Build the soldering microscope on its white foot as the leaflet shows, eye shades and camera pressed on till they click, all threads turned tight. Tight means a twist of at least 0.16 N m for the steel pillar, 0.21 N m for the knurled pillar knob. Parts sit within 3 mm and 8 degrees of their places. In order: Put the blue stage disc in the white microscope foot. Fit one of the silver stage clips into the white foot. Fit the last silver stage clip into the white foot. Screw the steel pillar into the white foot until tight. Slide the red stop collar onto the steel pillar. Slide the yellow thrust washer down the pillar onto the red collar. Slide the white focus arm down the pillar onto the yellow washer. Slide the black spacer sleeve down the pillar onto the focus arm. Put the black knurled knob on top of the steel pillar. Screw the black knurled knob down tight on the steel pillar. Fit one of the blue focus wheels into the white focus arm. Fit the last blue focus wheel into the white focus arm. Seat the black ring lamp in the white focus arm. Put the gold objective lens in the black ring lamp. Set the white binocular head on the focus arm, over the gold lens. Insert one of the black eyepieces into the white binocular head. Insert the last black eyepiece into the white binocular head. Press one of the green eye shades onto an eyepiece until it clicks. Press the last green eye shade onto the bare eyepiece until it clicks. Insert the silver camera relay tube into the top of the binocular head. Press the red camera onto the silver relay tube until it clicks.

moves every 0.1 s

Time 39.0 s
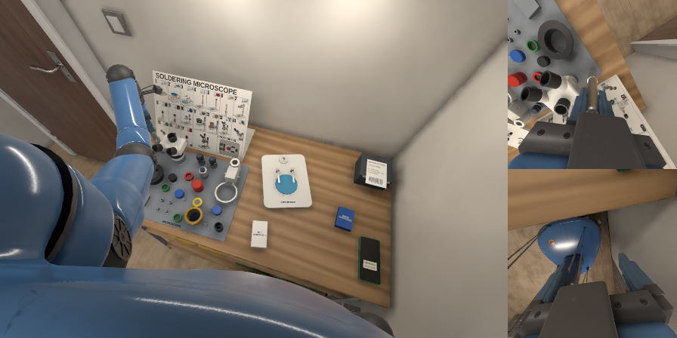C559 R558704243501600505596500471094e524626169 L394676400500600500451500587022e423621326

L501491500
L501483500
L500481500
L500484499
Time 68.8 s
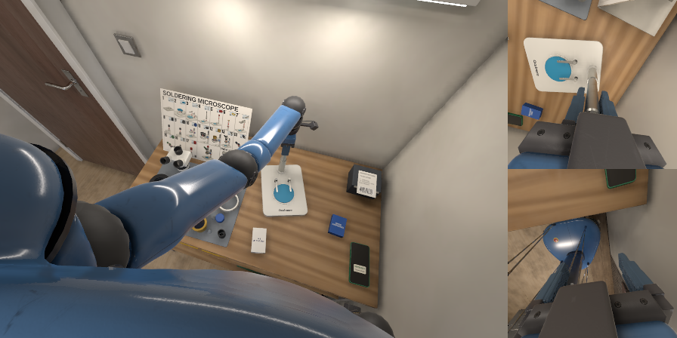C559 R558703243501600505596500471094e524626170 L528694388500600500500500600030e486621321

L500500499500449500500
L500500500500450500500
L500500500500450500500
L500500500500463500500
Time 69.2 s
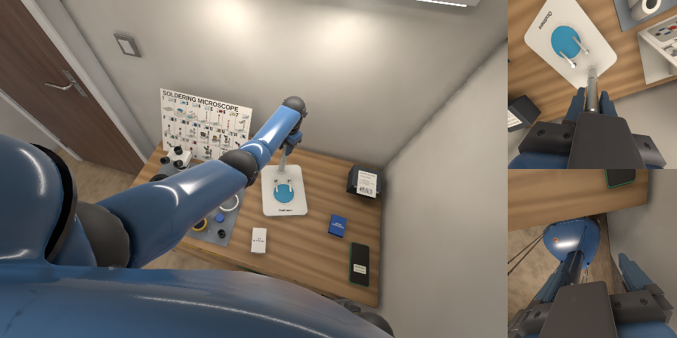C559 R558703243501600505596500471094e524626170 L528694388500600500432500573030e486620321

L500499500501484500500
hold
L500500500500500500482
L500500500
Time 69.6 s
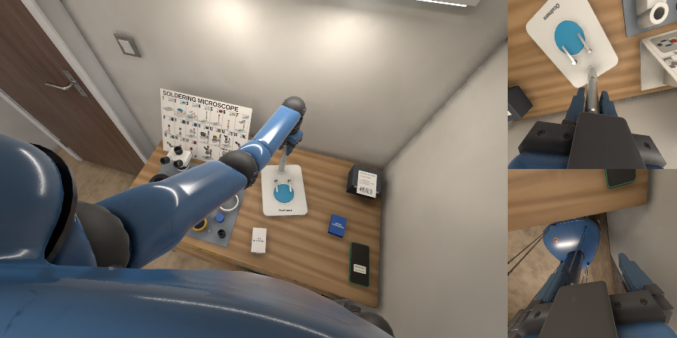C559 R558703243501600505596500471094e524626170 L528694388500600500426500568030e486621321

hold
hold
hold
hold
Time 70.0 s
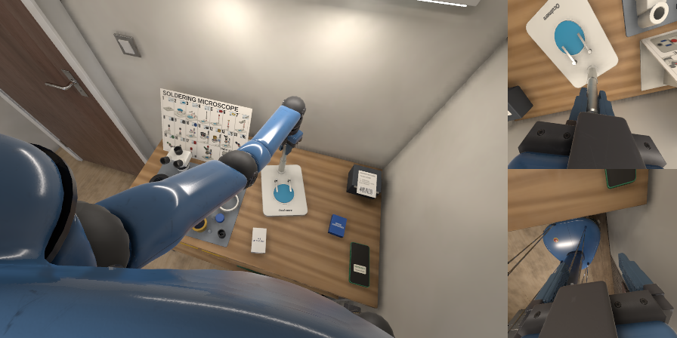C559 R558703243501600505596500471094e524626169 L528694388500600500427500568022e486621321

hold
L500500500500513500500
L500500500500535500500
L500500500500547500500
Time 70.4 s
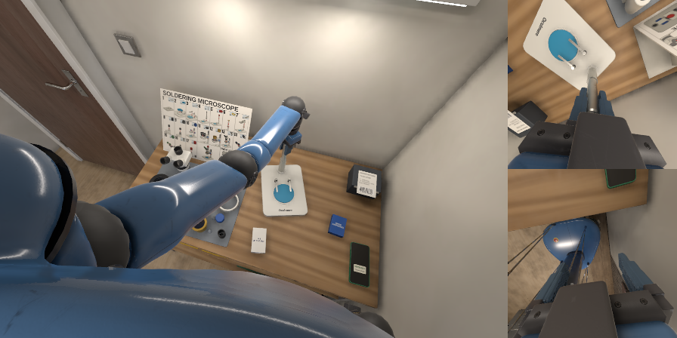C559 R558703243501600505596500471094e524626170 L528694388500600500454500589022e486621321

L500500500500550500500
L500500500500551501500
L500500499500551501500
L500500499500551501500
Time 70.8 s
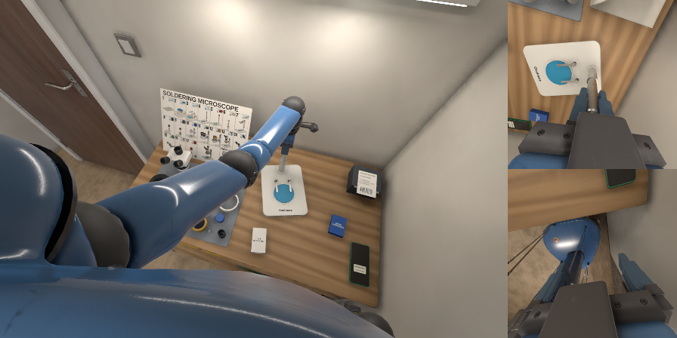C559 R558703243501600505596500471094e524626169 L528694388500600500531500595022e486621321

L500500499500551501500
L500500499500551501500
L500500499500550501500
L500500499500550501500
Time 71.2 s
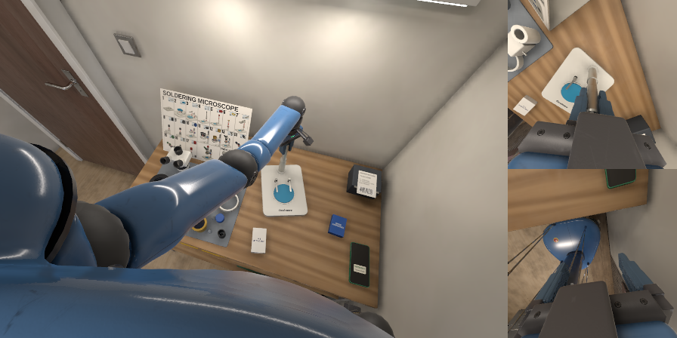C559 R558703243501600505596500471094e524626169 L528694388500600500589500546022e486620321

L500500499500551501500
L500500499500551501500
L500500499500551501500
L500500499500551500500
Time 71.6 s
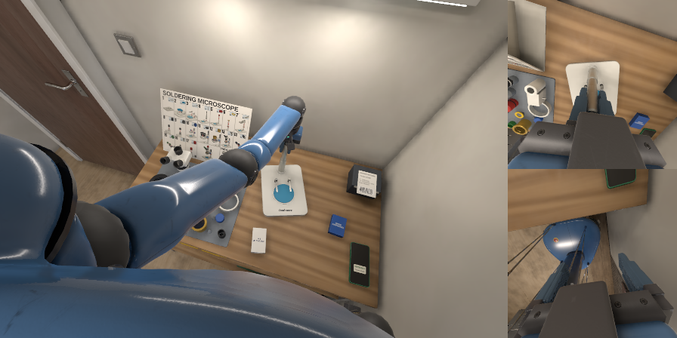C559 R558703243501600505596500471094e524626169 L528694389500600500595500469022e487620322

L499500499500551500500
L499500499501551500500
L499500499500550500500
L499500499500550500500
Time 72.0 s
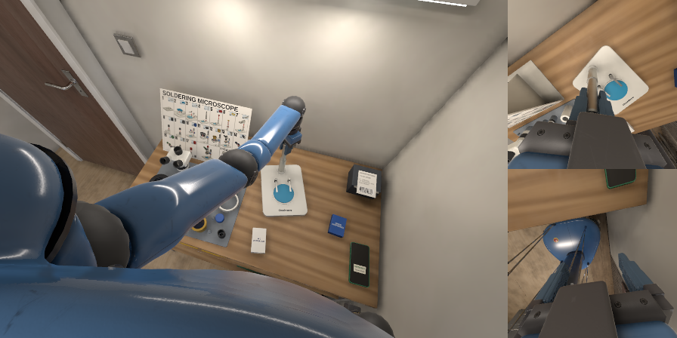C559 R558703243501600505596500471094e524626169 L528694388500600500546500411022e486620321

L499500499501551500500
L499500499500551500500
L499500499500551500500
L499500499500551500500
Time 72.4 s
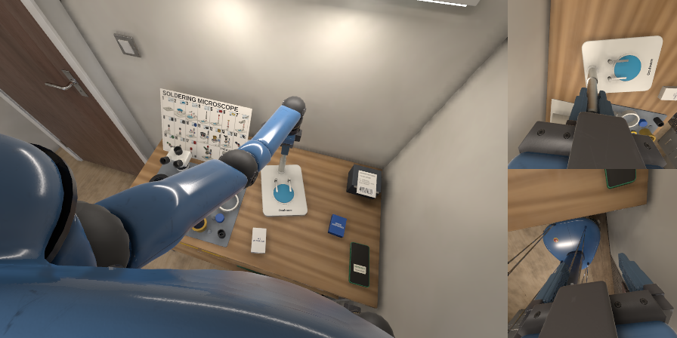C559 R558703243501600505596500471094e524626169 L528694388500600500469500405022e486620321

L499500500500551500500
L499500500500551500500
L499500500500550500500
L499500500500550500500
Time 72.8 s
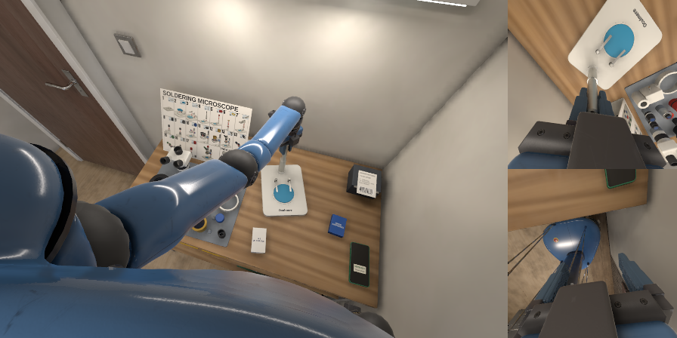C559 R558703243501600505596500471094e524626170 L528694388500600500411500455022e486620322

L499500500500551500500
L499500500500551500500
L500500500500550500500
L500500500500537500500
